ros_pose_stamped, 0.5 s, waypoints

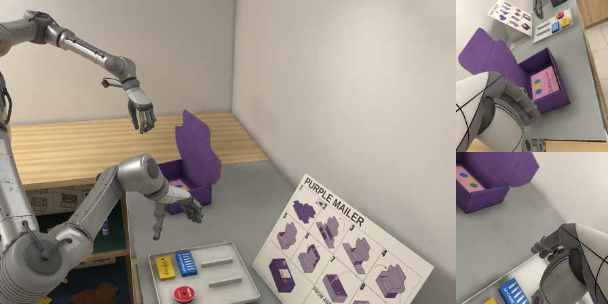R 481 -287 126, 0 0 -100, 96 29 0, 104, tips 8 -12 132, 25 113 135, 7 115 134, -11 115 130. L 570 295 176, 0 0 -100, -31 95 0, 28, tips 15 -28 134, 25 -73 135, 7 -73 135, -11 -73 132. Base. Camera 130 -1231 817, 43 80 -43, 89 -46 3
right_pose: {position: {x: 0.4810, y: -0.2873, z: 0.1262}, orientation: {x: -0.595, y: -0.804, z: -0.001, w: 0.001}}
right_gripper: {position: 0.1037}
right_thumb: {thumb_x: 0.0085, thumb_y: -0.0122, thumb_z: 0.1323}
right_index: {index_x: 0.0249, index_y: 0.1133, index_z: 0.1345}
right_middle: {middle_x: 0.0067, middle_y: 0.1148, middle_z: 0.1343}
right_ring: {ring_x: -0.0112, ring_y: 0.1154, ring_z: 0.1304}
left_pose: {position: {x: 0.5703, y: 0.2955, z: 0.1762}, orientation: {x: -0.159, y: 0.987, z: -0.001, w: 0.001}}
left_gripper: {position: 0.0281}
left_thumb: {thumb_x: 0.0149, thumb_y: -0.0284, thumb_z: 0.1340}
left_index: {index_x: 0.0252, index_y: -0.0726, index_z: 0.1351}
left_middle: {middle_x: 0.0066, middle_y: -0.0729, middle_z: 0.1354}
left_ring: {ring_x: -0.0110, ring_y: -0.0733, ring_z: 0.1317}
base: {forward: 0.0000, left: 0.0000, turn_left: 0.000}

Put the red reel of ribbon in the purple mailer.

right_pose: {position: {x: 0.4339, y: -0.4291, z: 0.1242}, orientation: {x: -0.555, y: -0.832, z: -0.001, w: 0.001}}
right_thumb: {thumb_x: 0.0089, thumb_y: -0.0122, thumb_z: 0.1325}
right_index: {index_x: 0.0250, index_y: 0.1146, index_z: 0.1341}
left_pose: {position: {x: 0.5705, y: 0.2949, z: 0.1761}, orientation: {x: -0.159, y: 0.987, z: -0.001, w: 0.001}}
left_gripper: {position: 0.0285}
left_thumb: {thumb_x: 0.0151, thumb_y: -0.0283, thumb_z: 0.1340}
left_middle: {middle_x: 0.0067, middle_y: -0.0737, middle_z: 0.1362}
base: {forward: 0.0003, left: 0.0000, turn_left: 0.000}
